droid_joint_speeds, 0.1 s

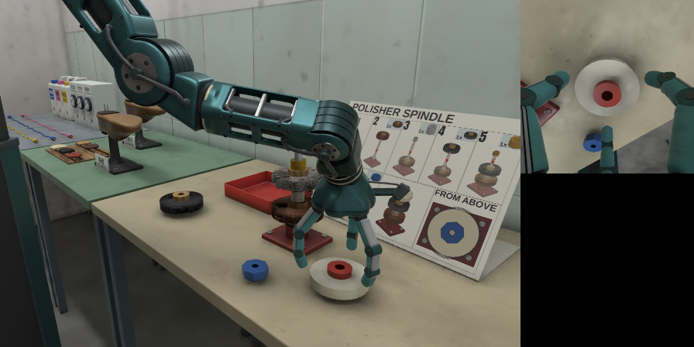R joints 13 28 53 41 -73 96, 548 -40 56, 0 0 -100, -48 -88 0, 108, tips 0 -63 153, 54 31 153, -54 31 153. Torso joints 833. Base. Camera 433 -603 389, -3 95 -31, 100 3 -1

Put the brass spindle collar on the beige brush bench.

[0.00, -0.02, 0.05, -0.01, -0.02, 0.02, 0.26, 0.000, 0.000, 0.000, 0.000, 0.000, 0.000, 0.000, 0.000, 0.000, 0.000, 0.000, 0.000, 0.00]
